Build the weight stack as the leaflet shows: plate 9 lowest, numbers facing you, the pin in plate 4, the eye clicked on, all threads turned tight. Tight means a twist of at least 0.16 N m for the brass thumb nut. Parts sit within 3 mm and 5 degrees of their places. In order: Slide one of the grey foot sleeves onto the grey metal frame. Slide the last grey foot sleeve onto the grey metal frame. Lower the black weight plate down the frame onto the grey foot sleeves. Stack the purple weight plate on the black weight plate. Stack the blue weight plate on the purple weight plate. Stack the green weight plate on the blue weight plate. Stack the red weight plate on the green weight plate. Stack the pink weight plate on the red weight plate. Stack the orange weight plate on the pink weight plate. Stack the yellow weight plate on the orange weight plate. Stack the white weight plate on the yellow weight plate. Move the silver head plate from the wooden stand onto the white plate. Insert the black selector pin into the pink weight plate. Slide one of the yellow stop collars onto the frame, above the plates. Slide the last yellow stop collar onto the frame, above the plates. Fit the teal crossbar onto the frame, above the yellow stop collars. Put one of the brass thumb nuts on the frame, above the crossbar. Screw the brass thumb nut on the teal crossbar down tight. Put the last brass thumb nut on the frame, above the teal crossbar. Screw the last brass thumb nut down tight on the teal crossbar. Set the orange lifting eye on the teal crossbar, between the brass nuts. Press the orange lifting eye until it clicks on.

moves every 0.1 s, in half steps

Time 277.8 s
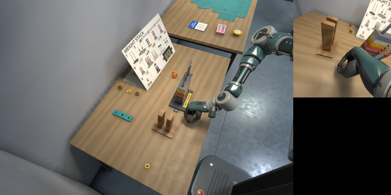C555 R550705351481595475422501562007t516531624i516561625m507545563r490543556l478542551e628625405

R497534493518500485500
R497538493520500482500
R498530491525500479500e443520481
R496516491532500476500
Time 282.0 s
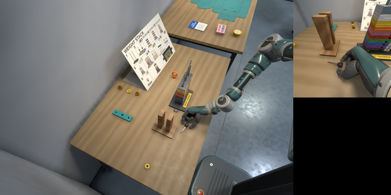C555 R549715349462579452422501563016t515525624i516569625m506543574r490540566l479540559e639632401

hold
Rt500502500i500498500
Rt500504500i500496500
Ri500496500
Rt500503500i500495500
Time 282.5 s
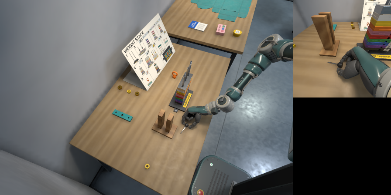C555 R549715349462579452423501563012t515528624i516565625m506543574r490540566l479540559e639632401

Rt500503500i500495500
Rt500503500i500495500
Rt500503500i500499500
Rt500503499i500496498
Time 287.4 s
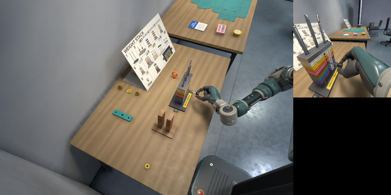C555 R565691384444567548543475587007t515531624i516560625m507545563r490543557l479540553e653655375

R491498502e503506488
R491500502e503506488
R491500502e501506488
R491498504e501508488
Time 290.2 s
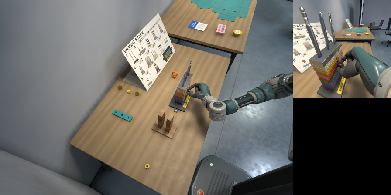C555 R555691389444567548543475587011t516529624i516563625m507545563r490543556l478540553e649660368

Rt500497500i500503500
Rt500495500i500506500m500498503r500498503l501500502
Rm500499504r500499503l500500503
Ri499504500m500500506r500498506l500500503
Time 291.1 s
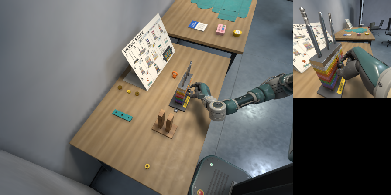C555 R555691389444567548543475587018t515523624i515570625m506543573r490541565l479540559e649660368

Rr500500502l500499501
R508500493i500501500r500499501
R519500488
R531496482t500499500
R535488479e534498483
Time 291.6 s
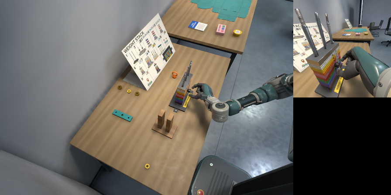C555 R558691387444567548543475587019t515523624i515571625m506544574r490540566l478539559e652660367

R529470470l501500500e535502473
R518446455498496500500e529508461
R496428436497484497500e511510470
R472424416493472492500e485514484
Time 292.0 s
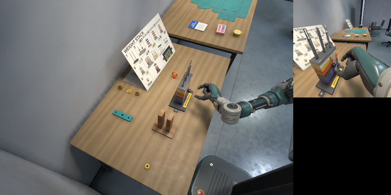C555 R562681377442569543538476589020t515523624i515571625m506544574r490540566l479539559e657661361

R447432404492460490500e462516494
R432446401490452488500e446516496
R422460401491448486500e433516497
R415470401491446486500e421514497
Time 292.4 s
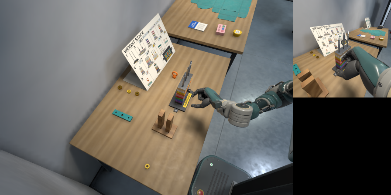C555 R548669356438577518504481598020t515523624i515571625m506544574r490540566l479539559e645665359

R411480400491444484500e413512495
R409488402494444482500e408508492
R405498403496446483500e404500491
R403510403498446483500e404494491
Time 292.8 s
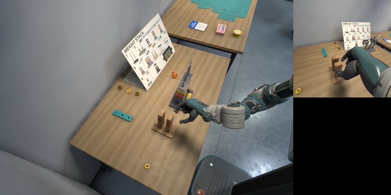C555 R529666333447584490463487592020t515523624i515571625m506544574r490540566l479539559e625667356

R405522403498446481500e401484503
R406536407500446482500e405476505
R408552414502446482500e416476498
R415570420504446482500e428478492
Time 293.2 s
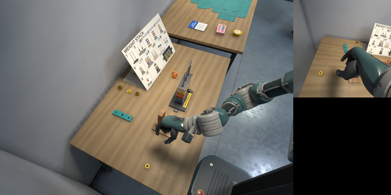C555 R509674313467591474428494569020t515523624i515571625m506544574r490540566l479539559e604663356

R429584433503454484500e443480489
R447594451503466488500e462488487
R466592470501478494500e480496487
R483580484500490498500e494500489
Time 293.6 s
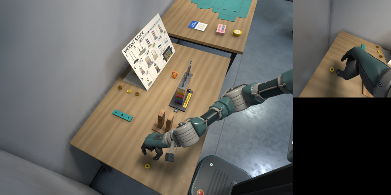C555 R497692301484594469412500547020t515523624i515571625m506544574r490540566l479539559e595660353

R493562494500496498500e502502490
R498542498e504504493
R500522500
R502508500
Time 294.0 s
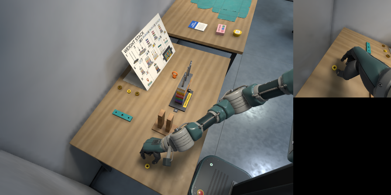C555 R496702300485594469411501545020t515523624i515571625m506544574r490540566l479539559e595660351

hold
hold
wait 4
R500502498
hold
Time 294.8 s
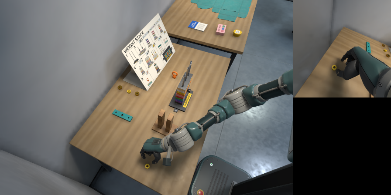C555 R497702301485594469411501545020t515523624i515571625m506544574r490540566l479539559e595661351

hold
hold
R498512491
R495528485500498500500
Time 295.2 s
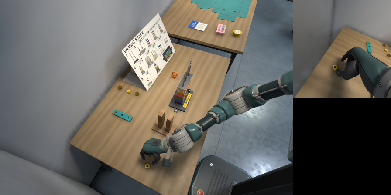C555 R496704299485594469411501545020t515523624i515571625m506544574r490540566l479539559e595661350

R492544480
R492552480
R495544485
R499528494498500500500
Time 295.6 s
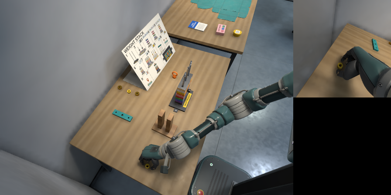C555 R495714296486594469410501544020t515523624i515571625m506544574r490540566l479539559e595662345

R502512498
hold
hold
R500500500
R500498500
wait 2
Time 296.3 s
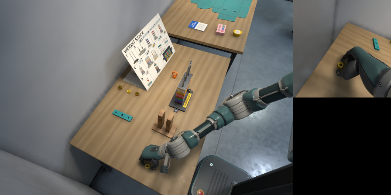C555 R495715296486594468410501544020t515523624i515571625m506544574r490540566l479539559e595662345

Rt500502500i500497500
Rt500505500i500495500
Ri500495500
Rt500504500i500495500
Rt499504500i500495500
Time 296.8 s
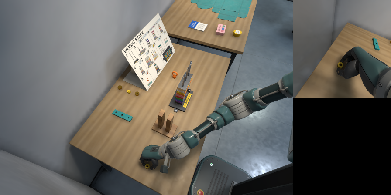C555 R495714296486594468410501544012t516527624i515566626m506544574r490540566l479539559e595662345

Ri500495500
Rt500504500i501494500
Rt500502499i500496499
Rt501507498i501493497m500500498r500501498l500501499
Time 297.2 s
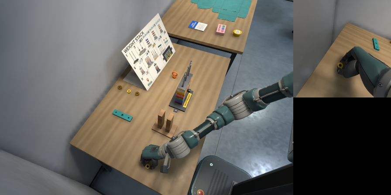C555 R495714296486594468410501544009t515529625i516562626m506544574r490540566l479539559e595662345

Rt501511497i501490496m500500497r500500497l501500497
Rt501512497m500500497r500500497l501500497
Ri502490497m500500497r500500497l501500497
Rm500500497r500500497
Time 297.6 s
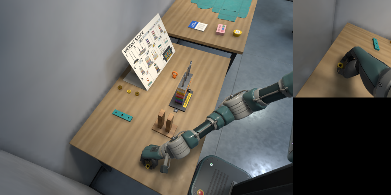C555 R495714296486594468410501544008t515530624i516561625m506544571r490540562l479539556e595662345

Rm500500497r500500497l500500498
Ri501490497m500500497r500500497l500500498
R500496498
R500484498m500500497r500501498l500501498
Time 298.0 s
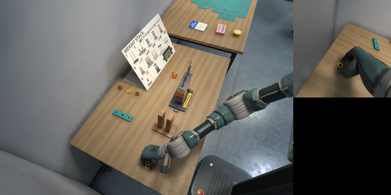C555 R495714296486594468410501544008t515530624i516561625m506544567r490540559l479539554e595662345

R502468500e495494515
R508444510502496500500m500500497r500501498l500501498
R515422524500488500500
R524410548500466500500
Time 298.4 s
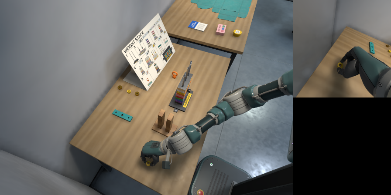C555 R496703299487594468409501541008t515530624i515561625m506544564r490541557l478541551e595660351

R532408567500444500500m500501499r499501499l500501499e506446630
R535418571500428500500
R534430567500420500500
R531436562498418500500
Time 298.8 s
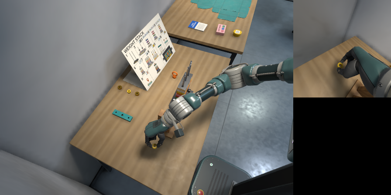C555 R504686314503594466400501493008t515530624i515561625m506545563r490542556l478542551e595646378

R529436562498420500500
R531438562500420500500
R533440563498420500500
R533440563498418500500
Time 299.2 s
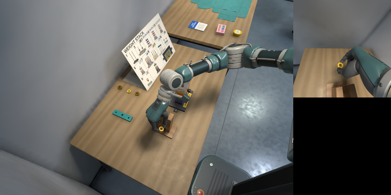C555 R512673328522594473422501438008t515530624i515561625m506545563r490542556l478542551e593630391

R533442565498418500500
R535442565498418500500
R537444564500416498500
R537446564500416498500
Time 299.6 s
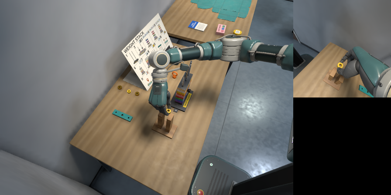C555 R520660343533594490472500404008t515530624i515561625m506545563r490542556l478542551e586621392

R539448566500418500500
R539450566500418500500e466430505
R541450566502418498500e471408512
R541452566502424498500e480406514
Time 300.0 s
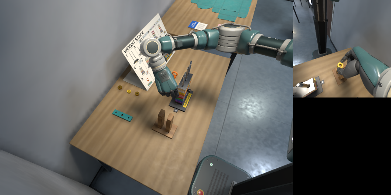C555 R528650359532594511532500405008t515530624i515561625m506545563r490542556l478542551e579607393

R541458566500428498500e495404515
R543462573500436498500e510394521
R545464575500448498500e520398521
R542478571500466498500e527426518
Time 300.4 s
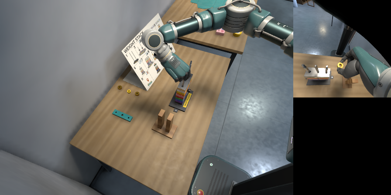C555 R537641375525594524572499430008t515530624i515561625m506545563r490542556l478542551e581586398

R533494556502480500500e522448513
R520510531e511472505
R508512512500498500500e498486498
R502510500
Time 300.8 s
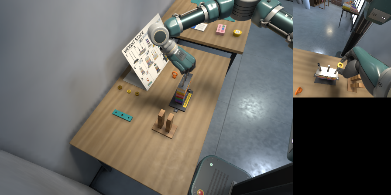C555 R542642384522594526578499437008t515530624i515561625m506545563r490542556l478542551e585578400

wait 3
Rr500501500l501499502
hold
hold
Rl501499501
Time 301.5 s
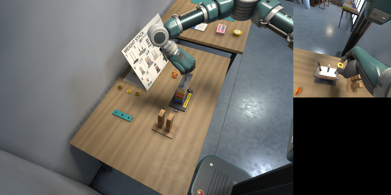C555 R541643384522594526578499437008t515530624i515561625m506545563r490543556l479540553e585578400

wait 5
R501500496502500500500
R501502496e495496497
R499504496502500500500e493490494
R499506496502500500500e493492494
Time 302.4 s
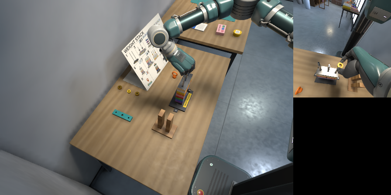C555 R541643384522594527578500437008t515530624i515561625m506545563r490543556l479540553e584576399

R501508496502500500500e491494494
R502508498e495500497
R500506498
R500508498
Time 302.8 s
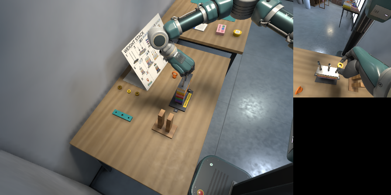C555 R541645384522594528578500437008t515530624i515561625m506545563r490543556l479540553e583576399

R501508496
R501508496
R501506496
hold
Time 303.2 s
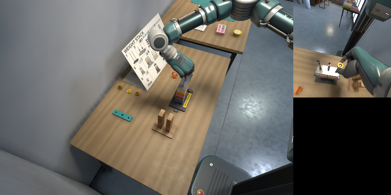C555 R541647384522594528578500437008t515530624i515561625m506545563r490543556l479540553e583577398

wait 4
R501498496
hold
hold
R501514496
R501534496
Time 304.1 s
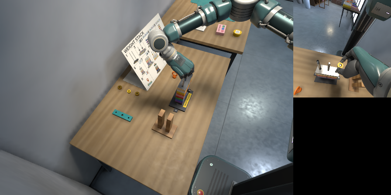C555 R541649384522594528578500437008t515530624i515561625m506545563r490543556l479540553e583578398

R500560498
R500580498e485544493
R500580498e484540490
R500566498e486534491
